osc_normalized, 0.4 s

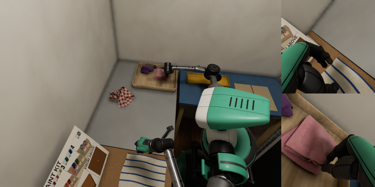R 423 -588 852, -6 -7 -100, -6 -100 7, 0, tips 15 45 125, 15 60 126, 7 45 63, -10 43 56, -22 42 51. L 478 145 950, 0 -1 -100, -94 34 -1, 40, tips 14 -19 125, 23 -74 125, 6 -74 125, -10 -40 66, -21 -39 60. Base. Camera 415 575 1861, 14 -67 -73, -98 -20 0

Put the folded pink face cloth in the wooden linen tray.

[0.012, -0.012, -0.111, 0.000, 0.000, 0.000, 1.00, 0.000, 0.000, 0.000, 0.000, 0.000, 0.000, 0.000, 0.000, 0.000, 0.000, 0.000, 0.000, 0.000, 0.000, 0.000, 0.000, 0.000, 0.000, 0.000, 0.000, 0.000, 0.16, 0.000, 0.000, 0.000, 0.000, 0.000, 0.000, 0.000, 0.000, 0.000, 0.000, 0.000, 0.000, 0.000, 0.000, 0.000, 0.000, 0.000, 0.000]
